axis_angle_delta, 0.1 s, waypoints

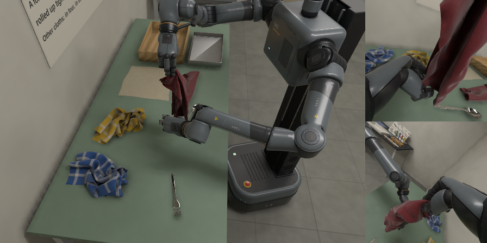R 604 91 364, 5 17 -98, 29 94 17, 0, tips 16 36 125, 24 49 124, 6 47 124, -14 43 56. L 600 102 126, -22 -73 -64, -96 29 -1, 34, tips 17 -22 123, 26 -72 125, 6 -72 124, -13 -41 67. Base. Camera 738 879 963, -15 -66 -73, -98 21 1

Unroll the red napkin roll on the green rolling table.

right position: -0.1 0.0 0.0; rotation: 0.97 -0.26 -0.02 0.5; thumb: 0.5 3.4 -1.5; index: -0.1 -1.3 -0.6; middle: 0.0 -1.3 -0.8; ring: 0.0 -0.1 0.0
left position: 0.0 0.0 0.0; rotation: 1.00 -0.09 -0.03 0.4; gripper: 2.5; thumb: 0.0 -0.4 0.0; index: 0.0 0.5 0.0; middle: 0.0 0.4 0.0; ring: 0.0 0.0 -0.1
base: 0.0 0.0 0.0
